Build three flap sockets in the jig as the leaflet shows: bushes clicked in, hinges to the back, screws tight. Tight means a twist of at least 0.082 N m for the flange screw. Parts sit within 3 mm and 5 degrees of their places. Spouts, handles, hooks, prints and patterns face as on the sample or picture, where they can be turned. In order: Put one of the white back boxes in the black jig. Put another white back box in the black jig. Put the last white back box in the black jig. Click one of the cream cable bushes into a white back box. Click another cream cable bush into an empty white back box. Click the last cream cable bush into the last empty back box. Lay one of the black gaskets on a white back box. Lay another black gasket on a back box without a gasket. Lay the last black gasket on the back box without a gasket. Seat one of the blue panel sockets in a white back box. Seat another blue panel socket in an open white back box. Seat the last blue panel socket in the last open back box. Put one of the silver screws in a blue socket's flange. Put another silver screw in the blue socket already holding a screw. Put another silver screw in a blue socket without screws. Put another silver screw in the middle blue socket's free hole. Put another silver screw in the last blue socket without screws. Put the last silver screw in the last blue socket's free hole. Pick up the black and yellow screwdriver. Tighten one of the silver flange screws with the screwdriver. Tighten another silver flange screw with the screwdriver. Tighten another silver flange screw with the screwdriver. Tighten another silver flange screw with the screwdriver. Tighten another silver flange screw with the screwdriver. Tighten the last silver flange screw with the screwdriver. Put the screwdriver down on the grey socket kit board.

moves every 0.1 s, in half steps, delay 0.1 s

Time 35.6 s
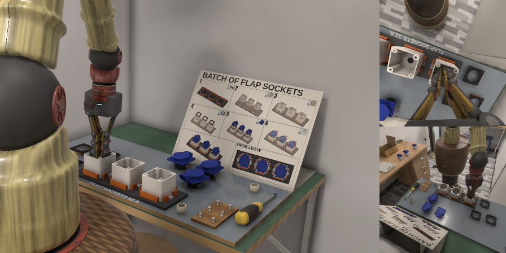C518 R442617544494600500402494520001e446471471

hold
R500500498500502498500
R500506498501502494500
R497512496500500492500
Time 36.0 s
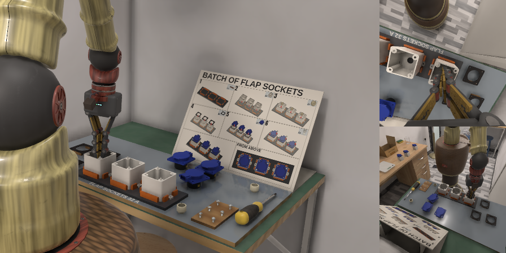C518 R442617544495600500402495521000e445472471

R497514496500500492500
R500516498
R502518498
R501522496
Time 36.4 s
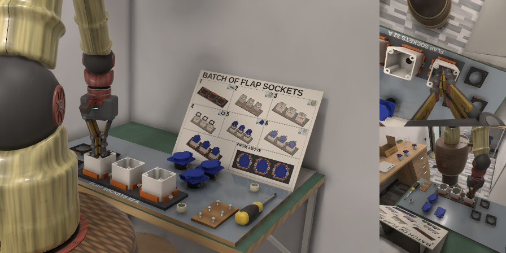C518 R442620544500600500402500521000e443473473

R501528496
R501530496
hold
hold
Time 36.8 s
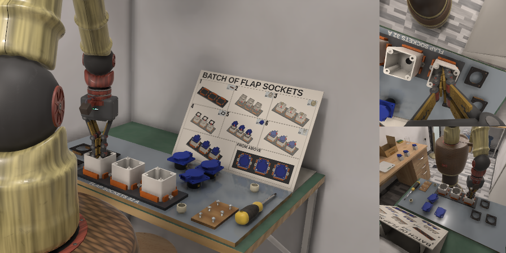C518 R442620544500600500402500521000e443475474

R501510496
R501488496
R501456496
R503426495
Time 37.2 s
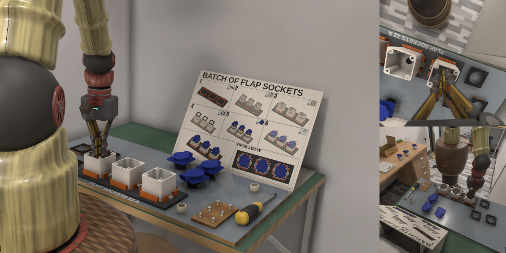C518 R442619545500600499402500521000e443474473

R511420483502502500500
R521438475500504500538
R538460466500506500500
R553474458500508500500
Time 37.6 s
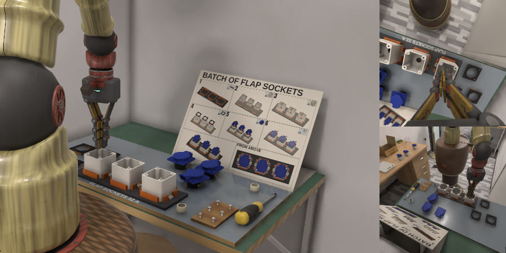C518 R445606542500600500403500523000e444465466

R569484441498510498500
R581490430498512498500
R588494424500514500500
R590498422500514500500
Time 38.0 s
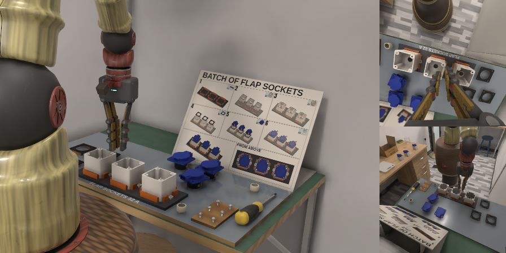C518 R459603530500600500405500530016e451459458

R590498422500514500500
R590500422498514498500
R590500424500514498500
R589500426500512498500
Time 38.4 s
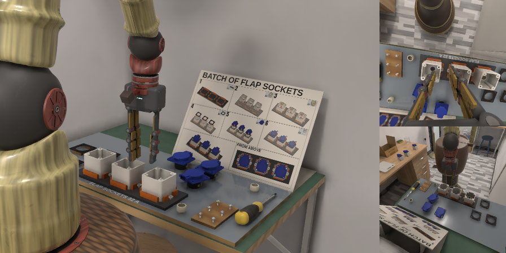C518 R477604515499600500408499539038e459455450

R581502430500512498500
R572506436498512498500
R560516447498510498500
R551526459500508498500
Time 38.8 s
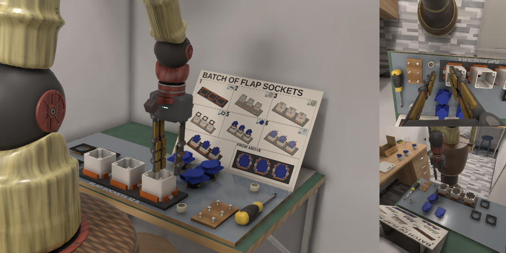C518 R493605501499600500412499547038e467453443

R537538470500506498500
R526546476500506498500
R515544485500506498500
R509532492
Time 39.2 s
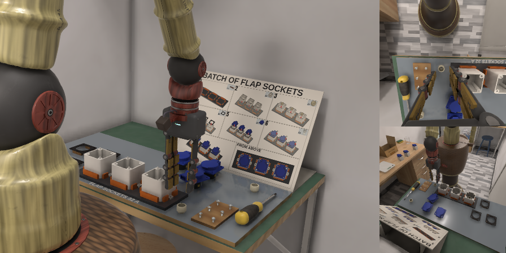C518 R500614496500600500414500551038e473456444

R503516495500502500500
R499504496500502500500
hold
hold
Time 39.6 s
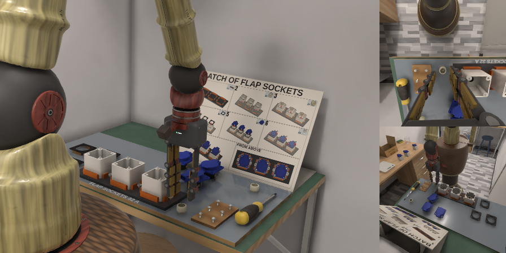C518 R501617495500600500415500553038e475459446

hold
R502510498
R502524498
R501530496
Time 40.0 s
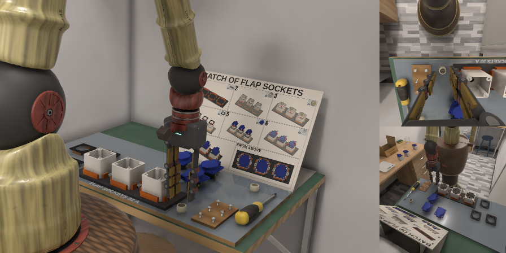C518 R501619495500600500415500553038e475460447

R502524498500500500482
R500514498
R500506498
hold
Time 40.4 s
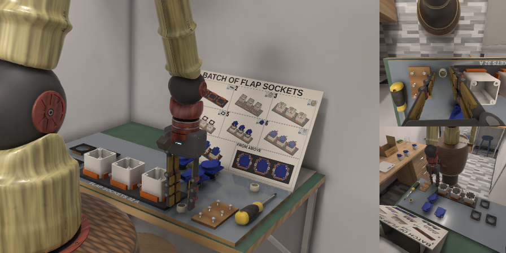C518 R501624495500600500415500553038e477463450

hold
hold
hold
R499498496500500500495
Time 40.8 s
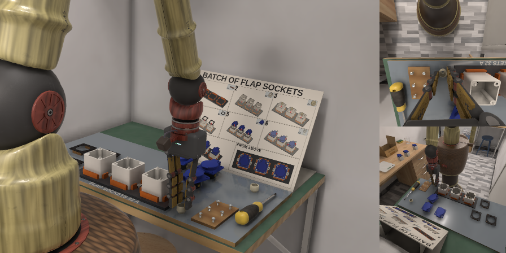C518 R501624495500600500415500553022e477463450

hold
hold
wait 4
R499482496
R498462498500498500500
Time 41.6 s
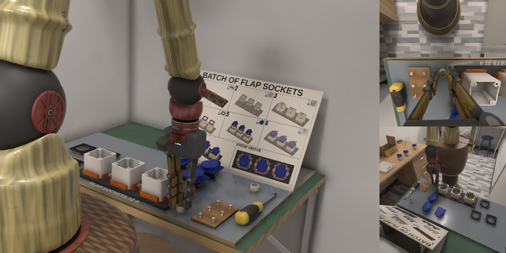C518 R501624495500600500415500553022e477463450

R496440503502494502500
R491430508500490502500
R484432513500490502500
R478440521500490502500
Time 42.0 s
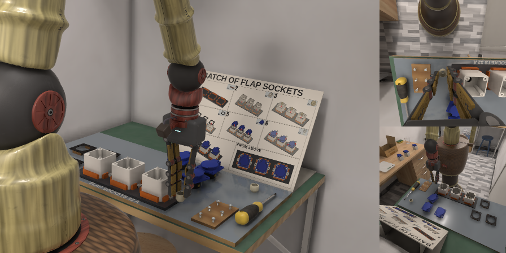C518 R500614496500600501413499550022e473457445

R471454528500490502500
R468464531500488502500
R461476537500488502500
R454482542500488502500
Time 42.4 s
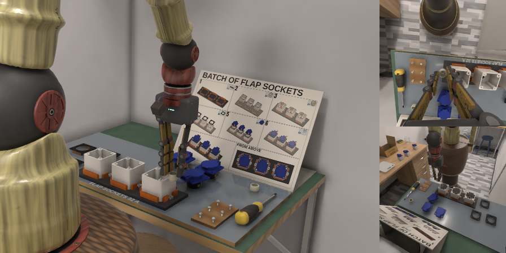C518 R494605501499600500410499543022e468453442

R442490553501488504500
R430496564501486504500
R423498569501482504500
R423500571503482504500
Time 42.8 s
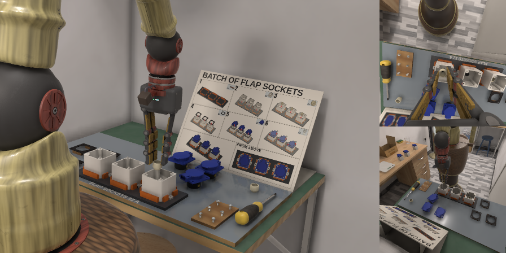C518 R483603512497600500406498535022e463454447

R430500566503484504500
R440504553503486504500
R457508538503490504500
R476510521501494504500
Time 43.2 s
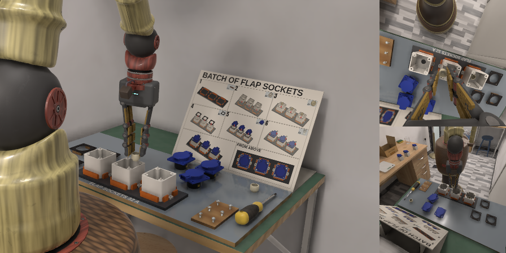C518 R468604526496600500403496523022e457458455

R491506508
hold
hold
R501496496502498500500
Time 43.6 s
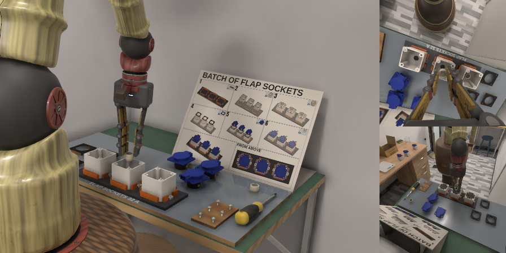C518 R465606530495600500402495521022e456460458

hold
R499496496500500500500
hold
R500500498
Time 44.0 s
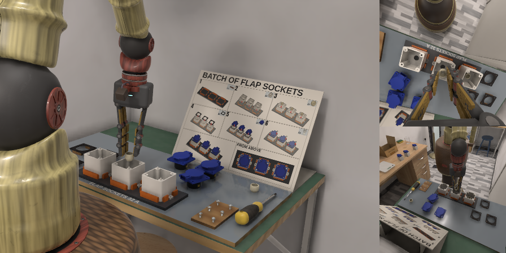C518 R465605529495600500402495520022e456460458

R499514496502500500500
R499530496504500499500
R499540496
R499540496
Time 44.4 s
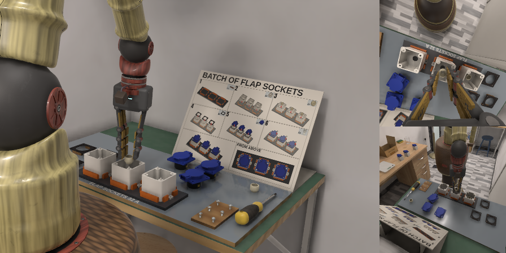C518 R464609529495600501402495520022e456461459

R498532498
R498522498502500500510
R500510498502500500504
Re502506518
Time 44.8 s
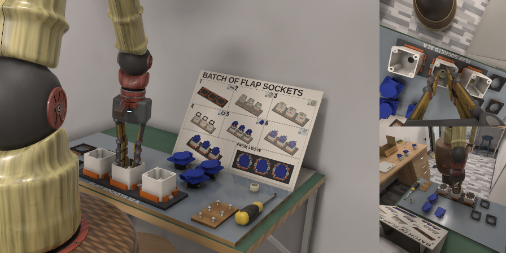C518 R464616529495600501402495520022e457466463

hold
hold
hold
hold
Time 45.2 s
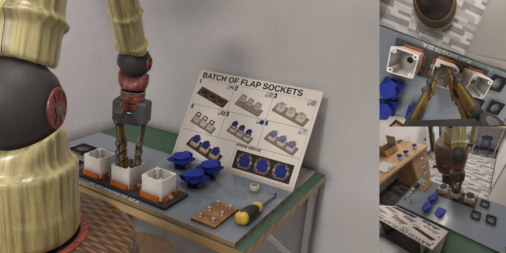C518 R464617529495600502402495520026e457465463

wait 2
R499498496500500500490
R499498496500500500490
R500498498500500500477
R502496498
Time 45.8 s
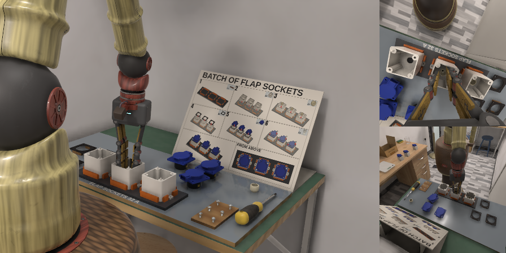C518 R464617529495600502402495520016e457466463

hold
hold
R500500498500500498500
R498506498499502496500
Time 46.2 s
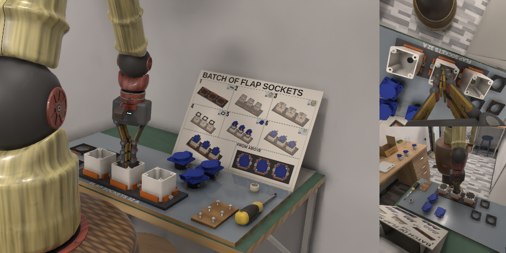C518 R464617529495600502402495520000e457466463

R496512499499502494500
R498516498498502492500
R500516498
R499516496
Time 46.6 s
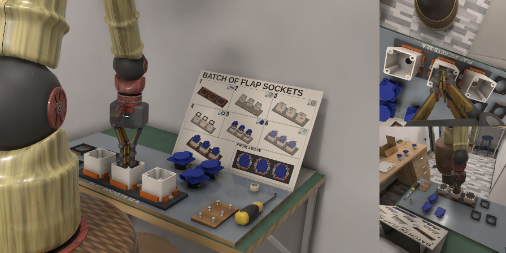C518 R463620530499600500402499521000e455467465

R501524496
R501530496498500500500
R502532498
hold
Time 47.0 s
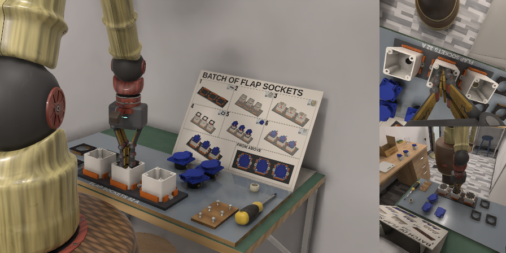C518 R463620530500600500402500522000e455468467

hold
R501514496
R501494496
R501464496
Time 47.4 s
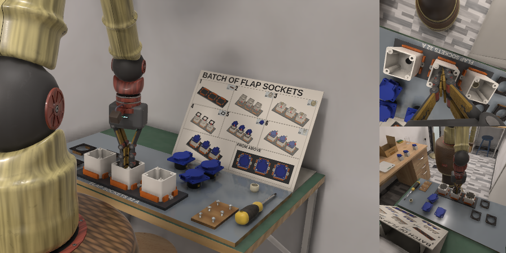C518 R463620530500600500402500522000e455469467

R501434496
R509424492
R521438492500502500538
R540462496
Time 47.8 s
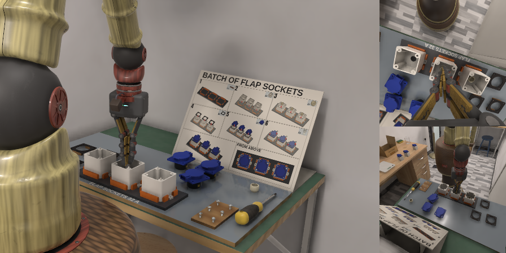C518 R464611530500600500402500522000e455462461

R559476500500504500500
R580492500500504500500
R594498499500506500500
R603506495500506500500
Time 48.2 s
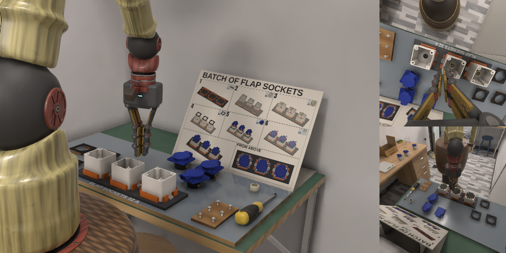C518 R475605530500600500403500524006e460460458

R607508494500506498500
R609510494500506498500
R607512496
R607512496502506498500
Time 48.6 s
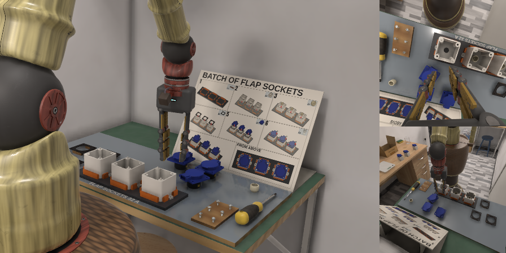C518 R497608529500600500404500528038e471464460

R609512496502506498500
R609510496502506498500
R609512496500506500500
R608512498500506498500
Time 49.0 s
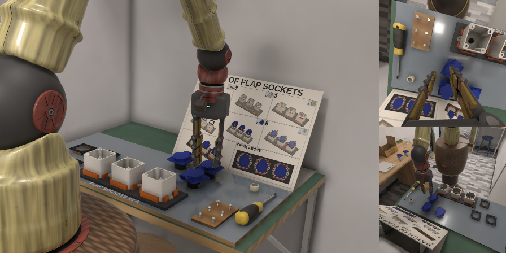C518 R519611529500600500405500532038e483469461

R607512496500506498500
R599514496502504498500
R587516496502504498500
R560516496502504498500
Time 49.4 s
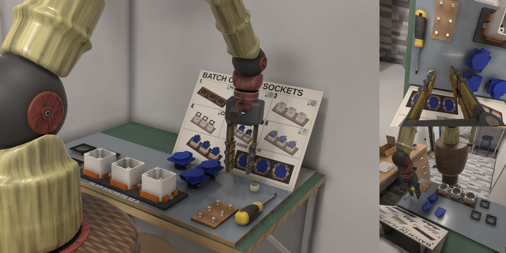C518 R541614529499600500406500535038e495477462

R534512497
R512508498
hold
R500496498500500500500
